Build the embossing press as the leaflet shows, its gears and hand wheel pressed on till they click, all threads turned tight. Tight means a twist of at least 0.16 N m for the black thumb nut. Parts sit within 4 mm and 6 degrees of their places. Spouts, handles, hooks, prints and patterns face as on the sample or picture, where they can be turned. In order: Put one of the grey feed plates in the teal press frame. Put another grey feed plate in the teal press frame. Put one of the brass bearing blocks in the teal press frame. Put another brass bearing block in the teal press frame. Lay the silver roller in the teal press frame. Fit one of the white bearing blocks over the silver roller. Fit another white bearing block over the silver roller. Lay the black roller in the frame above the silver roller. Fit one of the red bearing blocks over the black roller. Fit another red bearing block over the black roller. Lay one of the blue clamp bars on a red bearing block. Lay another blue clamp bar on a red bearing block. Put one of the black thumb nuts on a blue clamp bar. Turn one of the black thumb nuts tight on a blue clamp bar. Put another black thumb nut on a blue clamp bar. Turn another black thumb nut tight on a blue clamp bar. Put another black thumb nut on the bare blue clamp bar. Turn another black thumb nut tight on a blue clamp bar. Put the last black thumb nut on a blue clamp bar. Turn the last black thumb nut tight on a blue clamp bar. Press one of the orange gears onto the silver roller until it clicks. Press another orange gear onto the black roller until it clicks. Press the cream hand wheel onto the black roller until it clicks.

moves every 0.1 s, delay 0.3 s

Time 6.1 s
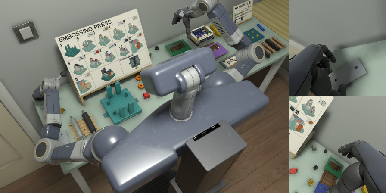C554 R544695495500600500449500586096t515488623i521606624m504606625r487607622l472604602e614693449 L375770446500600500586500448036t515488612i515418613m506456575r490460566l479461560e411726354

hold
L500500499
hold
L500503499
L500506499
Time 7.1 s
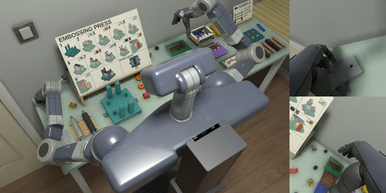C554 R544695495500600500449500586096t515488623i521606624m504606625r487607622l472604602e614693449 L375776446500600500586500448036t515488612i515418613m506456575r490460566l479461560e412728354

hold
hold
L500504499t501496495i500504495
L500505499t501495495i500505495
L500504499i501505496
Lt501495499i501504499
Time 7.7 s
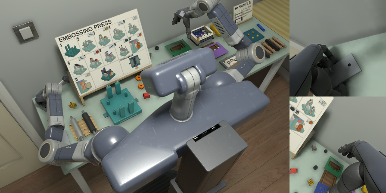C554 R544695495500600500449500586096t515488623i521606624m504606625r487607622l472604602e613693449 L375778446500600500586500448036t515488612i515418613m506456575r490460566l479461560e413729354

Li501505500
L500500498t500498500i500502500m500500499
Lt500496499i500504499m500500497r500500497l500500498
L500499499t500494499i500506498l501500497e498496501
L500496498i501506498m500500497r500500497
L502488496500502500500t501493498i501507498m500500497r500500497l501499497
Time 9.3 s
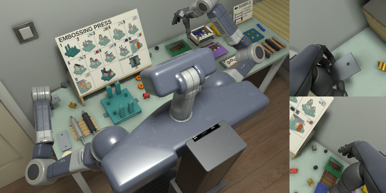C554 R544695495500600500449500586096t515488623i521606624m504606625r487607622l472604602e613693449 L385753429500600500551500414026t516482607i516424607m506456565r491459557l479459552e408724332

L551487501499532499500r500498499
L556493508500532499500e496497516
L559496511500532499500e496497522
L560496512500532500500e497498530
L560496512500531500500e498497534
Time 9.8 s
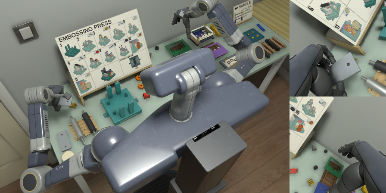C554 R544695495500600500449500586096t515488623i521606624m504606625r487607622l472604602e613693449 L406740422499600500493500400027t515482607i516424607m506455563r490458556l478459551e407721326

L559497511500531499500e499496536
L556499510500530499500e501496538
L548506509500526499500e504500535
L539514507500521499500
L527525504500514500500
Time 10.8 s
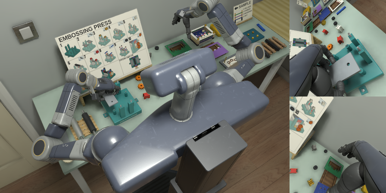C554 R544695495500600500449500586096t515488623i521606624m504606625r487607622l472604602e613693449 L458749432499600499414499449027t515482607i516424607m506455563r490457556l478459551e409724354

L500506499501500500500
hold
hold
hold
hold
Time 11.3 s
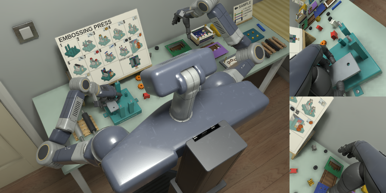C554 R544695495500600500449500586096t515488623i521606624m504606625r487607622l472604602e613693449 L458760432500600500414500449027t515482607i516424607m506455563r490457556l478459551e412729351

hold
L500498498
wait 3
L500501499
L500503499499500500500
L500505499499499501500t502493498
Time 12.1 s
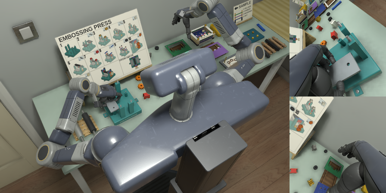C554 R544695495500600500449500586096t515488623i521606624m504606625r487607622l472604602e613693449 L458759432500600500414500449027t515482607i516424607m506455563r490457556l478459551e412729351

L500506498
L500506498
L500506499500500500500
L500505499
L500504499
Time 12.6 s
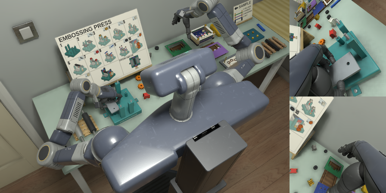C554 R544695495500600500449500586096t515488623i521606624m504606625r487607622l472604602e613693449 L458762432499600499414499448027t517481607i516424607m506455563r490457556l478459551e412730351

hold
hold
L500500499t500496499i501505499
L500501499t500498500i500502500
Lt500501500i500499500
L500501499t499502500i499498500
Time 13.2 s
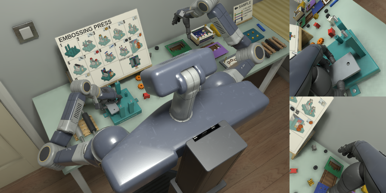C554 R544695495500600500449500586096t515488623i521606624m504606625r487607622l472604602e613693449 L458764432499600499414499448027t517481607i516424607m506455563r490457556l478459551e413731351

Lt500503502i499497503
Lt499504504i499496505
L500499499t499505506i499496506m500501505r500502504l500500503
L500497499t499504504m500500506r500501503l500501503
L500490499m500500506r500502506l501502506
L500484498m500500506r500501504
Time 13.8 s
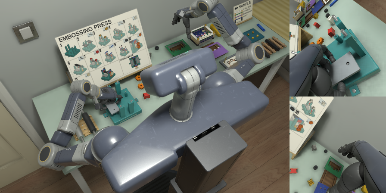C554 R544695495500600500449500586096t515488623i521606624m504606625r487607622l472604602e613693449 L458764432499600499414499448034t516486610i515419611m506455563r490457556l478459551e413731350

L497477496m500501505r500500504l500500503
L493473494r500500502l500500502e492485501
L485477488500501500500r500500502l500500502e492487493
L477484481m500500501r500500502e494494483
L468495474500502499500r500500502e496500473
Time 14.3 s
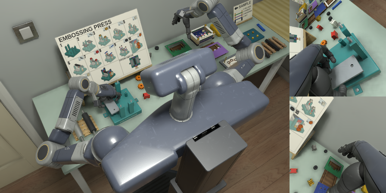C554 R544695495500600500449500586096t515488623i521606624m504606625r487607622l472604602e613693449 L457756431499600499414499448037t515489613i515417614m506456573r490459563l478460558e411728351

L460506469r500501501e499505466
L456513467500502500500e503507464
L456515466500503500500e505506466
L455516466500503500500e505505469
L455515466500502500500e505503473
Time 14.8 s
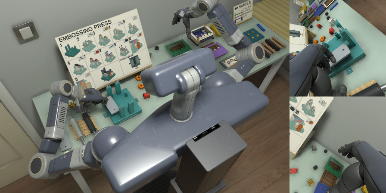C554 R544695495500600500449500586096t515488623i521606624m504606625r487607622l472604602e613693449 L440753419500600499413499450037t515489613i515417614m506456574r490460566l478461559e409726339

L456515466500502500500e505501477
L457516467500502500500e504499481
L463517471500502500500e503499486
L470518477e502499491
L479517484499501501500
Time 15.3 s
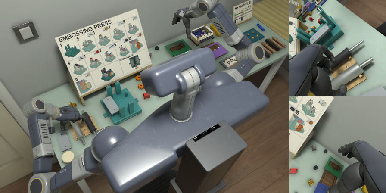C554 R544695495500600500449500586096t515488623i521606624m504606625r487607622l472604602e613693449 L416762400500600500411500454037t515489613i515417614m506456574r490460566l478461559e412729322

L487515490
L495511495
L499507498
hold
hold
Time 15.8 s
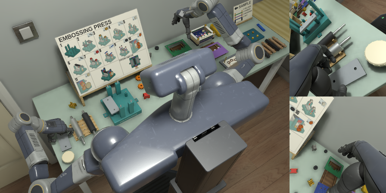C554 R544695495500600500449500586096t515488623i521606624m504606625r487607622l472604602e613693449 L403771391500600500410500456037t515489613i515417614m506456574r490460566l478461559e413729317

hold
hold
hold
L501500500
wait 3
L501502499501501500500t500499499i501501499
L501506499
L501510499i500500499
L501512499
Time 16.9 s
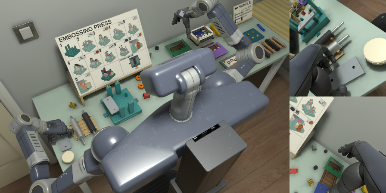C554 R544695495500600500449500586096t515488623i521606624m504606625r487607622l472604602e613693449 L403772391500600500410500456037t515489613i515417614m506456574r490460566l478461559e414730317

L501510499
L500507500
hold
hold
Lt499501501
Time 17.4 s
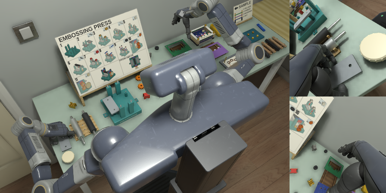C554 R544695495500600500449500586096t515488623i521606624m504606625r487607622l472604602e613693449 L403778391500600500410500457036t515488612i515418613m506456574r490460566l478461559e415732317

hold
L501502499t500496495i501505495
L501503499t501495495
L501504500i501505496
L500502500t501496498i501504499
Lt500499500i500502500
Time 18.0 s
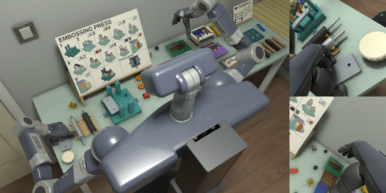C554 R544695495500600500449500586096t515488623i521606624m504606625r487607622l472604602e613693449 L403779391500600500410500457032t515486609i516421610m506456574r490460566l478461559e415732318

Lt500498500m500500499
Lt499496499i500505499m500500497r500500498l501500498
Lt500493499i501507498r500500497
L500498499m500500497r500500497l501500497
L501495499t501493498i501507498m500500497r500500497
L502488500m500500497r500500497l500500498
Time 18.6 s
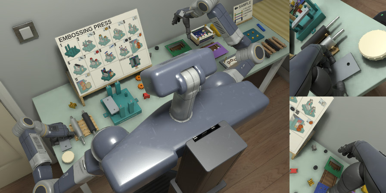C554 R544695495500600500449500586096t515488623i521606624m504606625r487607622l472604602e613693449 L403779391500600500410500457027t516482607i516424608m506456572r490460565l479461558e416733318

L504480503m500500497r500500497l500500498
L510474509t500494499m500500497r500500497l500500498e492490504
L518470517e491490508
L528471526500499499500m500500497r500499498l500499498e492493515
L535474533500498499500e492495521
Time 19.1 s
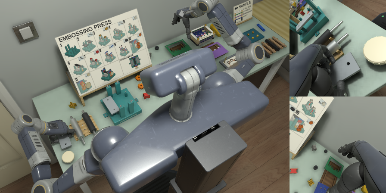C554 R544695495500600500449500586096t515488623i521606624m504606625r487607622l472604602e613693449 L404773392500600500410500457026t517481607i516424607m506456568r490460560l479461555e415732318

L541478537500498500500e493497526
L544480537m500499498r499499498l500499498e494497529
L547481535501498500500e495496530
L549481533e496495532
L550480531501498500500r500498499e497493535
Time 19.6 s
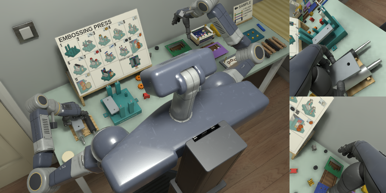C554 R544695495500600500449500586096t515488623i521606624m504606625r487607622l472604602e613693449 L422759409500600500411500455026t516482607i516424607m506456564r490459558l479459552e410728327

L551480530e498491538
L551480529500498499500e500489541
L551481529500498499500e503488544
L551481529501498500500e506486545
L549483528e510486544
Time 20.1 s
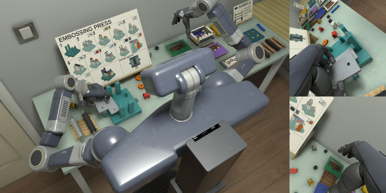C554 R544695495500600500449500586096t515488623i521606624m504606625r487607622l472604602e613693449 L449749427500600500412500452027t516482607i516424607m506455563r490457556l478459551e408724345

L542492523e512490537
L534503518500499499500e513497528
L523517512e511507515
L513529507501499500500e509515504
L504534502e506518496
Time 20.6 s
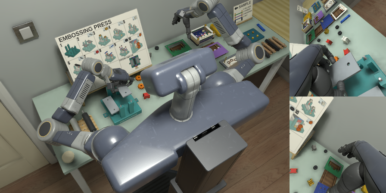C554 R544695495500600500449500586096t515488623i521606624m504606625r487607622l472604602e613693449 L475742443500600500413500450027t516482607i516424607m506455563r490457556l478459551e412717369

L501532499e504516493
L499523498
L499513498
L499505499
L500501499
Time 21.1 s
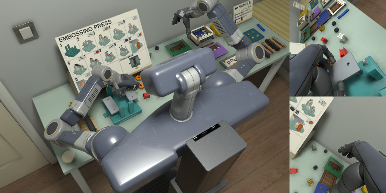C554 R544695495500600500449500586096t515488623i521606624m504606625r487607622l472604602e613693449 L481757446500600500414500449027t516482607i516424607m506455563r490457556l478459551e416723372

hold
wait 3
L499499498
hold
hold
hold
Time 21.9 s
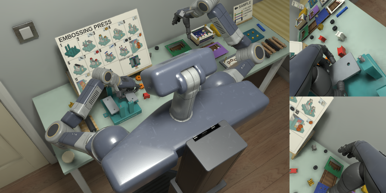C554 R544695495500600500449500586096t515488623i521606624m504606625r487607622l472604602e613693449 L481760446500600500414500449027t516482607i516424607m506455563r490457556l478459551e417725371

L499501499
L499502499499500501500
L499504498
L500505498
L500506499500499501500
L499506499
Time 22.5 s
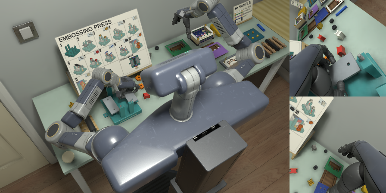C554 R544695495500600500449500586096t515488623i521606624m504606625r487607622l472604602e613693449 L480760445499600500414499449027t516482607i516424607m506455563r490457556l478459551e417725371

L500504499500500500500
L500502499
L500501498
hold
hold
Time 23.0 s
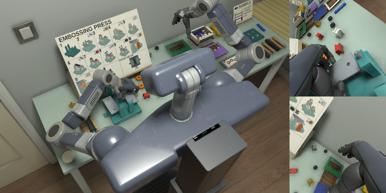C554 R544695495500600500449500586096t515488623i521606624m504606625r487607622l472604602e613693449 L480763445498600499414498449027t516482607i516424607m506455563r490457556l478459551e418726370

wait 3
L500500499
hold
hold
L500501499t500497499i501503499
Lt500500501i500501500
Lt499502500i499499500
L499502499t499503501i499498501
Lt499504503i499496504
L500500499t499505505i499494507m500501503r500501502l500501501
L500495498i500496505m500501506r500502506l501502505
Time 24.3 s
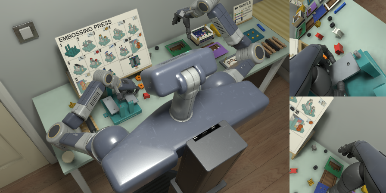C554 R544695495500600500449500586096t515488623i521606624m504606625r487607622l472604602e613693449 L480764445498600499414498449029t516483607i516423607m506455563r490457556l478459551e418727370

L500491498t500502503i500499502m500500506r500501504
L500485499m500500506r500503504
L500481499m500500506r500502504l500500502
L500486499
Ll500500502
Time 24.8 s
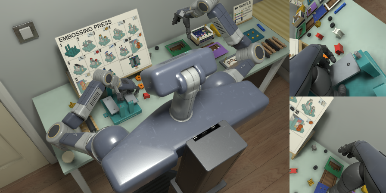C554 R544695495500600500449500586096t515488623i521606624m504606625r487607622l472604602e613693449 L480763445498600499414498449037t515489612i515417614m506456568r490459560l479461555e417726370

L500499499r500500502
Ll500500502
Lr500499501
Lt500502502i500497503m500500504r500500501
Lt502509508i501489509m499495523r500501513l501502505
Lt502516510i504482510m498472544r498490539l501500526
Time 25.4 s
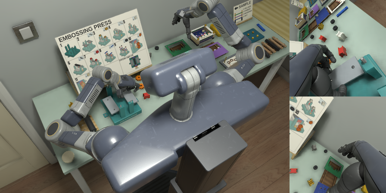C554 R544695495500600500449500586096t515488623i521606624m504606625r487607622l472604602e613693449 L480758445498600499414498449037t515489613i515418614m506456574r490461565l478461558e417724372

Lt498518507i505483506m498449543r497456553l497477546
Lt499513502i505492502m499450525r496439540l492441538
Lt499506500i503496500m500466507r499451515l492438514
Lt500503499m500483500r501475500l496461496
Lr501488498l500486494
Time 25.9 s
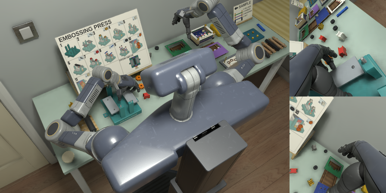C554 R544695495500600500449500586096t515488623i521606624m504606625r487607622l472604602e613693449 L480758445498600499414498449086t515508624i519396624m504419624r487435617l478450600e417724372

Ll501495498
Lr500496499
hold
hold
hold
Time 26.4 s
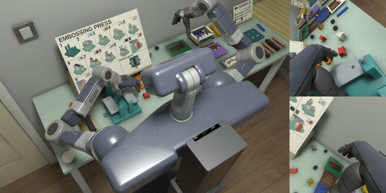C554 R544695495500600500449500586096t515488623i521606624m504606625r487607622l472604602e613693449 L480758445498600499414498449096t515512623i521396625m504394625r487394622l472397603e417724372

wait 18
L497495497500499500500t500490502i500505501m500505500r500505500l500503502
L493488495500498500500t500483502i500512501m500512500r500512500l500509505e494494495
L486479491501496499500t500484501m500512500r500512500e490491490
L479472487501493498500t500489500i500507499m500512500r500512500l500509504e487491483
L470470482501491498500t500490500i500507499m500512500r500512500l501510503e485493475
L461472478501490498500t500487500i500510500m500512500r500512500l501510502e485496467
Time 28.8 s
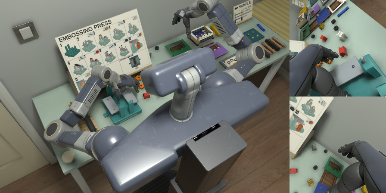C554 R544695495500600500449500586096t515488623i521606624m504606625r487607622l472604602e613693449 L479755445498600499415498447087t515503625i521403627m504399625r488399622l472399604e416723371

L453481474501489498500t500488500i500510500m500512500r500512500l500513501e487501458
L448490472502489498500t500490500i500511500m500512500r500512500l500512500e491506452
L446496471502490498500t500498500i500511500m500507500r500506500l500510500e496509451
L445499471501490499500t500498500i500506500m500506500r500505500l500504500e500509453
L445500471501489499500i500501500m500501500r500503500l500502500e504508456
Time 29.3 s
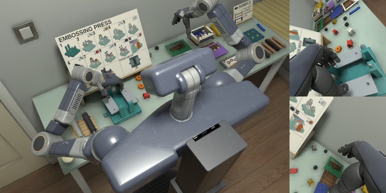C554 R544695495500600500449500586096t515488623i521606624m504606625r487607622l472604602e613693449 L461741435502600502425503434050t515483625i521418626m504419626r488419622l473417609e408720354

L444501472502489498500t500494499i500503499m500503499e507508461
L447502475502489498500t500499500m500501500e507506468
L451504482501489499500t500495499i500505500m500502500e506504477
L459510497502489500500t500501500i500500501m500501500e504504491
L468517512502489499500i500499500
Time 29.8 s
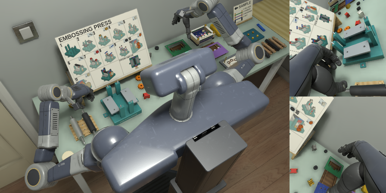C554 R544695495500600500449500586096t515488623i521606624m504606625r487607622l472604602e613693449 L430741420505600507441508420035t515478625i521427626m504428625r488428622l473426609e409726328

L478524529502489499500
L487528541502490500500m500499500
L492531542502491500500
L495531538502492500500e503508523
L497528527502494500500e504507517
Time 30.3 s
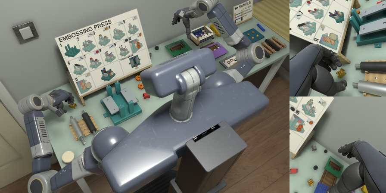C554 R544695495500600500449500586096t515488623i521606624m504606625r487607622l472604602e613693449 L409748422506599512459513410032t515477624i521430625m504430625r488428622l473426609e412729325

L499522517502496500500e504507511
L500514508
L501508503
L500504500
hold
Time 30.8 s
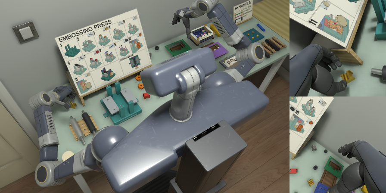C554 R544695495500600500449500586096t515488623i521606624m504606625r487607622l472604602e613693449 L406764440505599515471516405033t515477624i521429625m504429625r488428622l473426609e413734336

L501499499
hold
hold
L501501499
L501504499500500501500
L501508499
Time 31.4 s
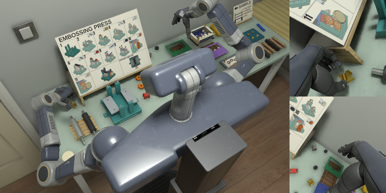C554 R544695495500600500449500586096t515488623i521606624m504606625r487607622l472604602e613693449 L406766440505599515472516405033t515477624i521429625m504429625r488428622l473426609e414735336

L501511498
L501512498
L501511499
L500509500
L500505499
